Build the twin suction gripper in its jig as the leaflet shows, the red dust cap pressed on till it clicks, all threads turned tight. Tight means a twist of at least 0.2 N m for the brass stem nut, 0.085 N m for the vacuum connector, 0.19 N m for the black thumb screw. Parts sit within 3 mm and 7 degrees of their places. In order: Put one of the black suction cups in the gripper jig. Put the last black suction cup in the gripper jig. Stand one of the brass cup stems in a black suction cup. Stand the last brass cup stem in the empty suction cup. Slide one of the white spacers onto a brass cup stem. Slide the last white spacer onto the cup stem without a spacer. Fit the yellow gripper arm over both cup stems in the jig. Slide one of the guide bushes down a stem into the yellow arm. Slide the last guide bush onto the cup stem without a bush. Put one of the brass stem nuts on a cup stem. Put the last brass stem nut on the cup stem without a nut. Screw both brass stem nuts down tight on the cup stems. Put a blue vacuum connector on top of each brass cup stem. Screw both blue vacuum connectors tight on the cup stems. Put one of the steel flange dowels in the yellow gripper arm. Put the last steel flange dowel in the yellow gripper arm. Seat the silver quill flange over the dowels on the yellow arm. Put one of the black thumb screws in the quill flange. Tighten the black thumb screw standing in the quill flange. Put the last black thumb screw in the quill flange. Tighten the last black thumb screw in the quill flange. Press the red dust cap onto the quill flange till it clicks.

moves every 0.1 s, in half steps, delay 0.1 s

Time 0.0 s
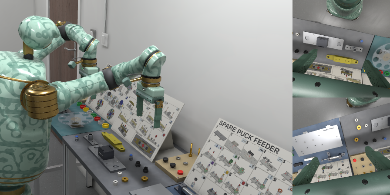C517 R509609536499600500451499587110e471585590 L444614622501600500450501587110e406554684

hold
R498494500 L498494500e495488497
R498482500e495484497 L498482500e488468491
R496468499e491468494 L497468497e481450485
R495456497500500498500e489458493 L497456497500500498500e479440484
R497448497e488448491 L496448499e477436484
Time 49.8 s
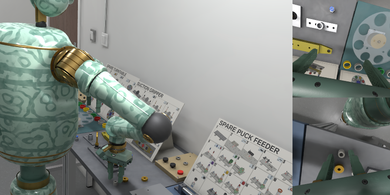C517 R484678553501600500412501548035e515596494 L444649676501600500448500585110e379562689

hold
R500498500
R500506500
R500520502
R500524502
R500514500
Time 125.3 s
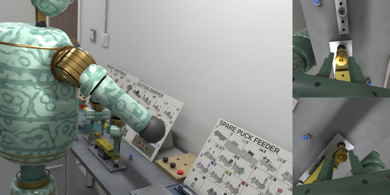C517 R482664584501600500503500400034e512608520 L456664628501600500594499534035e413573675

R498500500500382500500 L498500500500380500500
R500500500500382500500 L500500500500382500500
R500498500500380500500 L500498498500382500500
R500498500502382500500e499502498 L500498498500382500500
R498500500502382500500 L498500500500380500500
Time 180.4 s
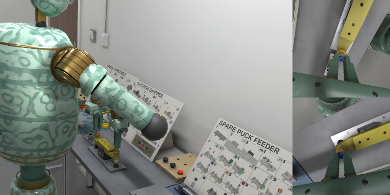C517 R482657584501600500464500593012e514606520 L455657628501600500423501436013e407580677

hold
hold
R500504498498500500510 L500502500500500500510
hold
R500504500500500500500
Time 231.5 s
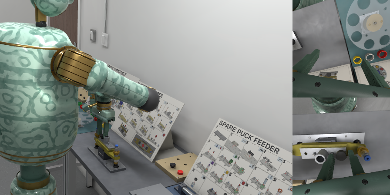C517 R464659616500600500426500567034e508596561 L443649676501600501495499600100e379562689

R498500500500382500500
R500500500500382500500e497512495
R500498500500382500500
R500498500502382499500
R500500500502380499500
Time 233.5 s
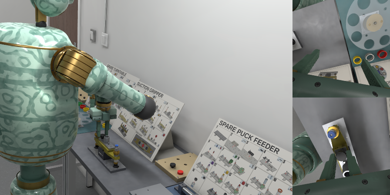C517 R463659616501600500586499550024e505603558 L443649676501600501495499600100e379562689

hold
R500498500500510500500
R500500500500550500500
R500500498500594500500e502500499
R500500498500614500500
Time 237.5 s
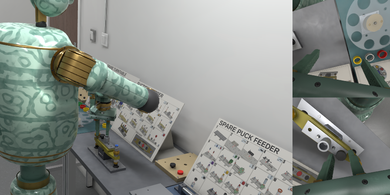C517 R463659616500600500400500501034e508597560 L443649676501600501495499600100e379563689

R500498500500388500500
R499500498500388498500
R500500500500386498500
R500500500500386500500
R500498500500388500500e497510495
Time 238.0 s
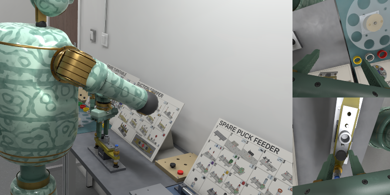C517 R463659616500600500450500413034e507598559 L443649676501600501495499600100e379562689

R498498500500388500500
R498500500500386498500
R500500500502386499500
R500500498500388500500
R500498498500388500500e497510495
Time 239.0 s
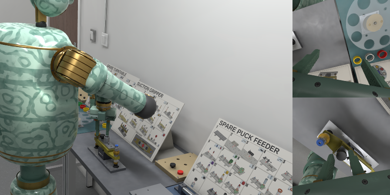C517 R463659616500600500599500513034e506602558 L443649676501600501495499600100e379563689

R500498500500458500500
hold
hold
hold
R500498500500500498500
hold
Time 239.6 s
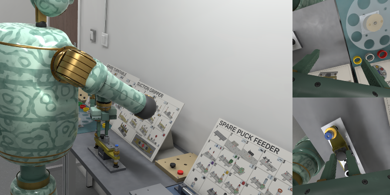C517 R463659616500600500595500531024e505602558 L443649676501600501495499600100e379563689

hold
R500500500500534500500e497506497
R500500500500570500500
R499502498500582500500
R499502498500582498500
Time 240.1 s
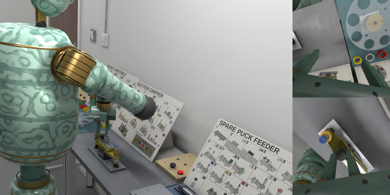C517 R463659616500600500600500499024e505603558 L443649676501600501495499600100e379562689

R499502498500582500500
R499502498500584500500
R499502498500584500500
R499502498500582500500e498502500
R498502500500582500500
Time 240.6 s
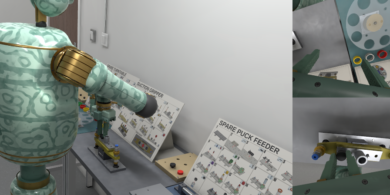C517 R464659616500600501570500429024e506601558 L443649676501600501495499600100e379563689

R498502500500582502500
R498502500500584502500
R498502500500584502500
R498502500500584500500
R498502500500584500500
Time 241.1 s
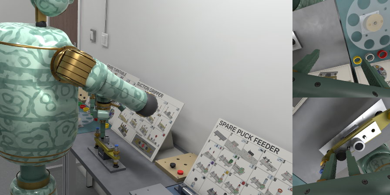C517 R464659616500600501501501400024e506600559 L443649676501600501495499600100e379562689

R498502500500584502500e500502500
R500502498500584502500
R500502498500584500500
R500500498500584500500
R498500500500584500500
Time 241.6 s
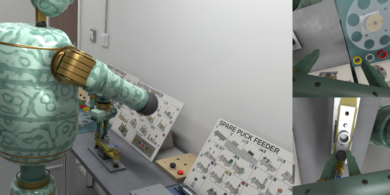C517 R463660616501600501431501428024e507599559 L443649676501600501495499600100e379563689

R498500500500584500500
R500500500500584502500e500500500
R500500498500584502500
R500500498500584500500
R500500498500586500500
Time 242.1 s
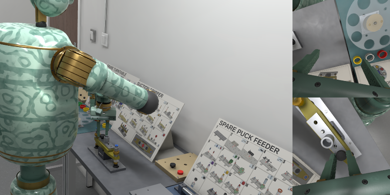C517 R463660616500600500400500497024e507598560 L443649676501600501495499600100e379563689

R500500500500584500500
R500500500500584500500e500500500
R500500500500584500500
R500500498500584500500
R500498500500586500500
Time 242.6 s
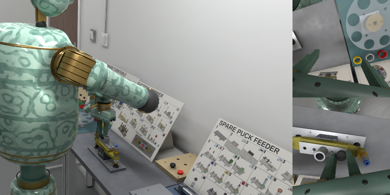C517 R463660616500600500426500568024e508597560 L443649676501600501495499600100e379563689

R500498500500580500500
R500498498500550500500
R499498498500518500500
hold
hold
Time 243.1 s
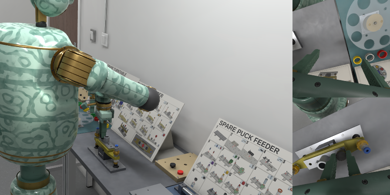C517 R463660616501600500464500593023e508595561 L443649676501600501495499600100e379563689

hold
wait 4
R499498498500500500510
hold
hold
hold
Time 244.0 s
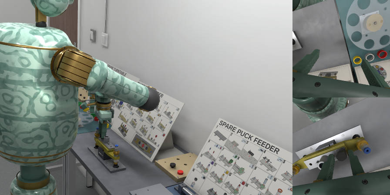C517 R463660616501600500464500593033e508595561 L443649676501600501495499600100e379563689

R500496500
R500488500
R505472497
R514452493
R536444487500496500509e531466477
R566446476500486500500e538470456
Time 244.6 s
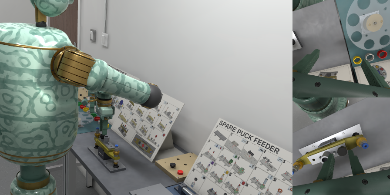C517 R465654615501600500464500593033e510591561 L443649676501600501495499600100e379563689

R589460467500470500500
R601478462500456500500
R605496461498446500500
R607506461498440500500
R605514461498436500500
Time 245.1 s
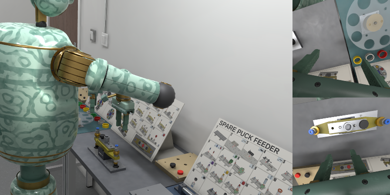C517 R488645606500600501437500577042e521586543 L443649676501600501495499600100e379563689

R603520460500434498500
R603526460500432498500
R603530462500434498500
R600536464500438500500
R598542463500442498500
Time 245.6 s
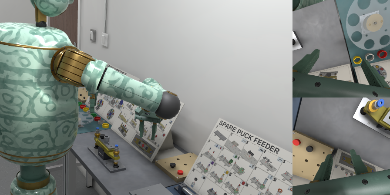C517 R516651596500600501404500527042e523589524 L443649676501600501495499600100e379563689

R591550465500454498500
R585558468500468498500
R568560476500480498500
R543556484
R522540493
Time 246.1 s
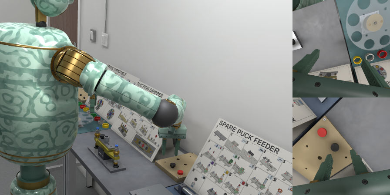C517 R539665586500600500400500490042e521594519 L443649676501600501495499600100e379563689

R507520498
hold
hold
hold
hold
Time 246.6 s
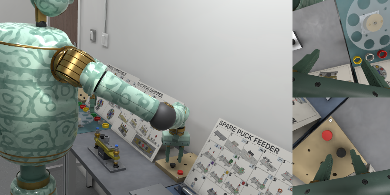C517 R542670585500600500401500489042e520596520 L443649676501600501495499600100e379562689

hold
R500500502
hold
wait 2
R498512500
R498522500
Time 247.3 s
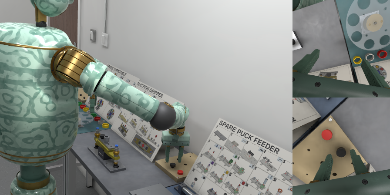C517 R542671585500600500401500489042e520597520 L443649676501600501495499600100e379562689

R500520500
R500510500500500500476
hold
hold
hold
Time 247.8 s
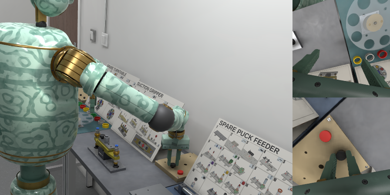C517 R542674585500600500401500489024e519598521 L443649676501600501495499600100e379563689

hold
R500490500
R498480500500500500490
R499476498
R494474499500494500500
R472472495500470500500
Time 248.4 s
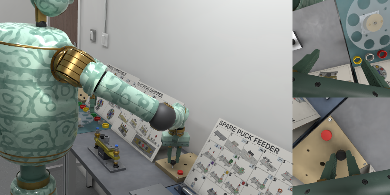C517 R542671585501600500401501489024e520596520 L443649676501600501495499600100e379563689

R447468491500442500500
R429468494500416500500
R421468501498400500500
R422470507498394500500
R425474510500392502500
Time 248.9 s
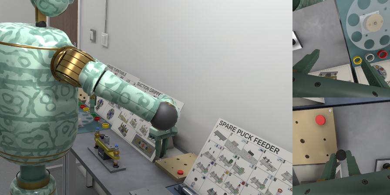C517 R524661585502600500437501422023e521594515 L443649676501600501495499600100e379563689

R430476509500392502500
R434478510500392500500
R433478512500392500500
R433480512498394500500
R433482512500394500500
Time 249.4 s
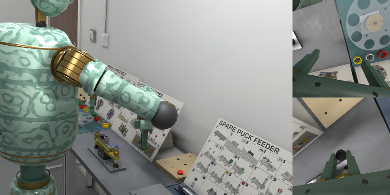C517 R506656589501600500533500406023e521594519 L443649676501600501495499600100e379563689

R434482514500394500500e493514529
R432482516500394500500
R428484517500394500500
R421488517500394500500
R419492519500396500500
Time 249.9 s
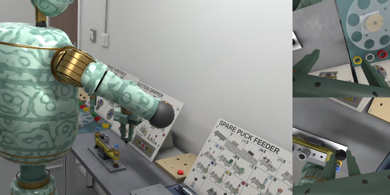C517 R487652593501600500597499477023e519598529 L443649676501600501495499600100e379562689

R428504517500412500500
R443516514500434502500
R467514508500464502500e483524518
R489504501500488500500
hold
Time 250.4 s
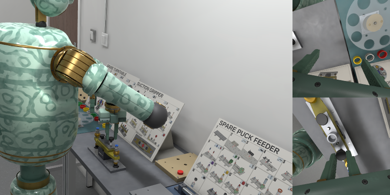C517 R475654596500600500596500527023e515602537 L443649676501600501495499600100e379563689

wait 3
R500500498
hold
R500500498
hold
hold
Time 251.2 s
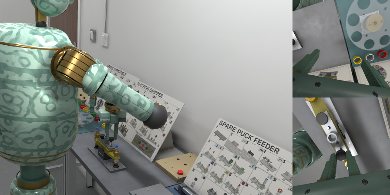C517 R475654596501600500596499528023e515603537 L443649676501600501495499600100e379563689

R500502498
R500506498
R499508498
R498508500
R500510500
R500510500
